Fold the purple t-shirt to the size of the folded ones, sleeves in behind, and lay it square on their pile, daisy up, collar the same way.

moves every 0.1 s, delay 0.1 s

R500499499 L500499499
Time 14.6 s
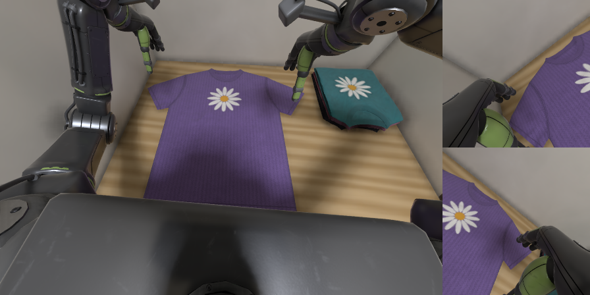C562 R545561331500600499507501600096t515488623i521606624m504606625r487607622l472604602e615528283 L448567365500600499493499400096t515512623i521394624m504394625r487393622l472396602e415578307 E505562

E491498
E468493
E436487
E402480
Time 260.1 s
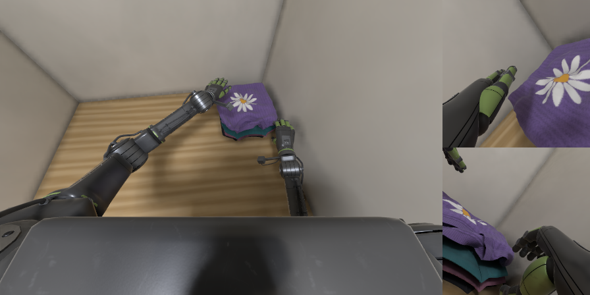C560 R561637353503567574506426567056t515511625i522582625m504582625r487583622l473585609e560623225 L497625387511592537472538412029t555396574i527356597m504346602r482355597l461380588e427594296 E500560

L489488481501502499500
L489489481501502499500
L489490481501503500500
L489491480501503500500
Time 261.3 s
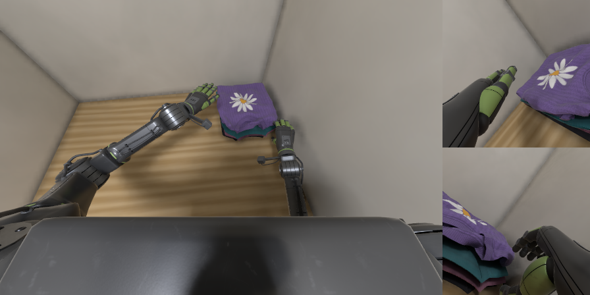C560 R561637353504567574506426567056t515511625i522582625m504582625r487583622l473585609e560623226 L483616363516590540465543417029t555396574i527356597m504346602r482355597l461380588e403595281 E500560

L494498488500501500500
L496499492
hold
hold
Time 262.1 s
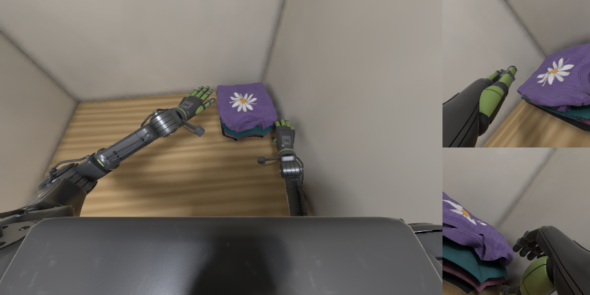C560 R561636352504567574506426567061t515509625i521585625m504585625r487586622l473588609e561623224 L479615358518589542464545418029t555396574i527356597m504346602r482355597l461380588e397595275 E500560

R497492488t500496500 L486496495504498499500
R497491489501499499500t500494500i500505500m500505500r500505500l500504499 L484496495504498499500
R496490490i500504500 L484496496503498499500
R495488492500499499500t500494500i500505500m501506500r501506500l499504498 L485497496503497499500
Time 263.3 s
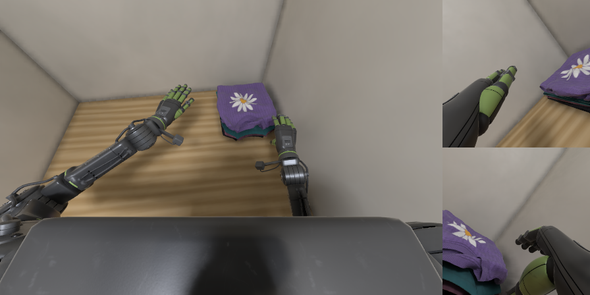C560 R553619342502566576501424565095t515492624i521603625m504602626r488603622l472602604e561621217 L460611354518581556474558423029t555396574i527356597m504346602r482355597l461380588e385592259 E500560

R491483497501499500500l500502499 L492497498502498500500
R492485498501499500500t500498500i500503499m500503500r500502500l500502499 L495498498502498500500
R494489498t500499500 L497499498
R496492498 L499499498
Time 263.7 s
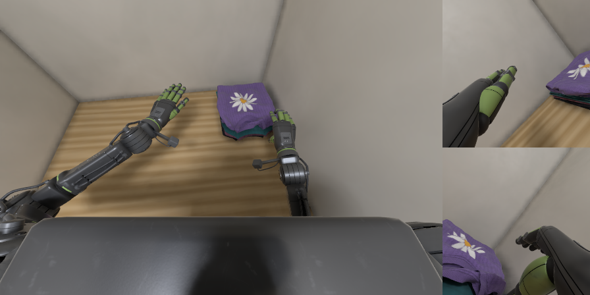C560 R549613341501565576500424565096t515488623i521603625m504605626r487606622l472603603e560622217 L457610354517579558477561424029t555396574i527356597m504346602r482355597l461380588e384592257 E500560

L499498499
hold
hold
L501499500501500500500
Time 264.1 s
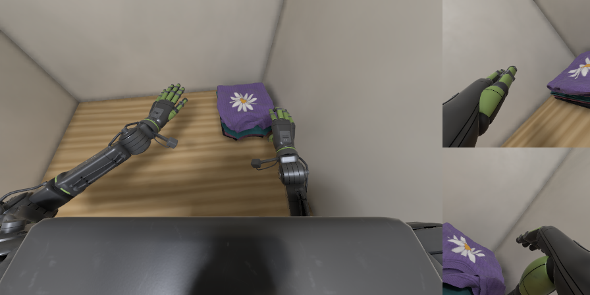C560 R548611341501565576500424565096t515488623i521605625m504607626r487607622l472604602e560622217 L456610353517579559477561424029t555396574i527356597m504346602r482355597l461380588e384591256 E500560

hold
hold
R501499500500499500500 L501499499
hold
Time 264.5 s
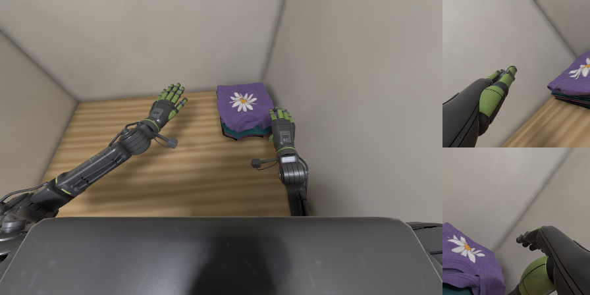C560 R548611341500565576500424565096t515488623i521605625m504607626r487607622l472604602e560622218 L456610354517579559477562425029t555396574i527356597m504346602r482355597l461380588e384592256 E500560

L502499499
hold
hold
L501499499
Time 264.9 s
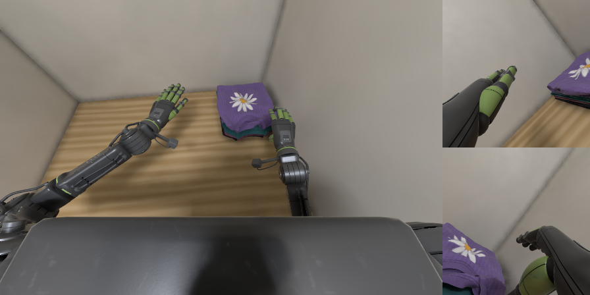C560 R548611341500565576499424565096t515488623i521605625m504607626r487607622l472604602e561622218 L456610353517579559477562425029t555396574i527356597m504346602r482355597l461380588e384592256 E500560

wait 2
Lt503502501i500502502l500499499
Lt519519512i498510510m500507506r500502503
Lt521548530i496522520m500519515r502511511l501501501
Lt499575544i495531522m500534520r503520516l505507507
Lt456589539i497522515m500533515r504530519l508510510
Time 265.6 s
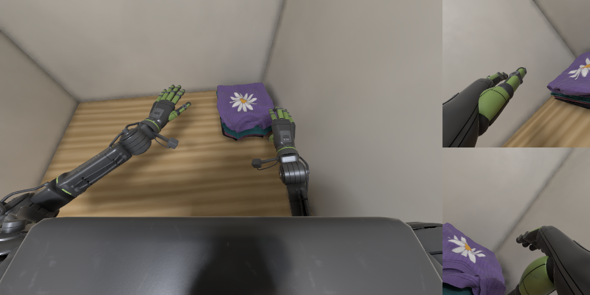C560 R548611341500565576499424565096t515488623i521605625m504607626r487607622l472604602e561622218 L456610353517579559477562425046t576427595i524372612m504360613r484362605l461380589e384592256 E500560

Lt442569520i498516508m500524508r503520511l509511510
Lt460541504m500514503r502517507l506507506
Lt484519497l503505504
Lt492507498l502503502
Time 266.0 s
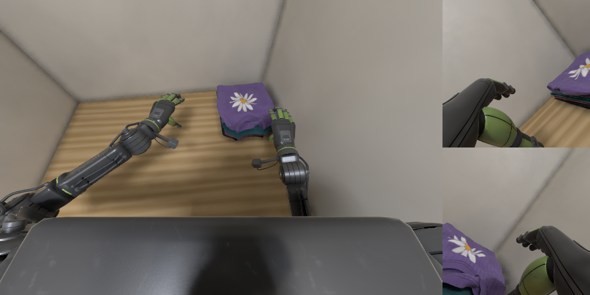C560 R548611341500565576499424565096t515488623i521605625m504607626r487607622l472604602e561622218 L456610353517579559477562425096t522508625i521393624m504392626r487390621l471393600e384592256 E500560

hold
hold
hold
hold
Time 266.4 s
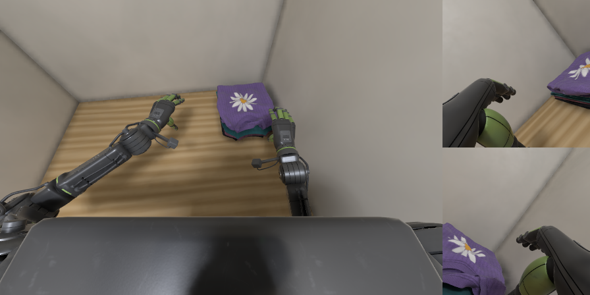C560 R548611341500565576499424565096t515488623i521605625m504607626r487607622l472604602e561622218 L456610353517579559477562425096t516512623i521394624m504393626r487393621l472395602e384592256 E500560

hold
hold
hold
hold
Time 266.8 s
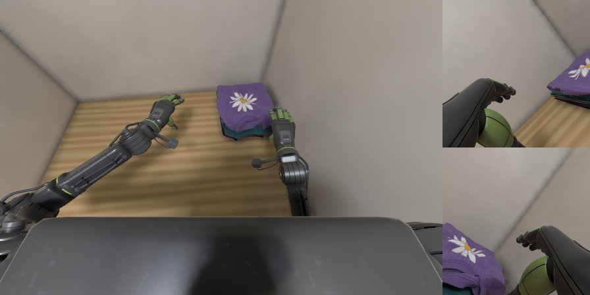C560 R548611341500565576499424565096t515488623i521605625m504607626r487607622l472604602e561622218 L456610353517579559477562425096t515512623i521394624m504393626r487393621l472395602e384592256 E500560

hold
hold
hold
hold
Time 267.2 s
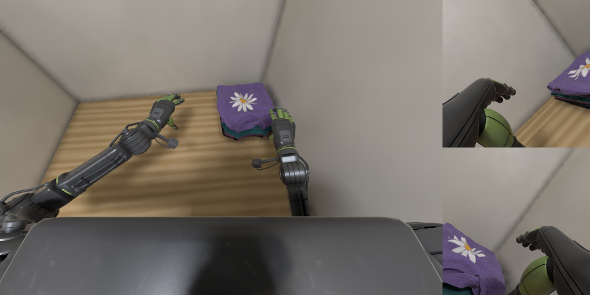C560 R548611341500565576499424565096t515488623i521605625m504607626r487607622l472604602e561622218 L456610353517579559477562425096t515512623i521394624m504393626r487393621l472395602e384592256 E500560

done
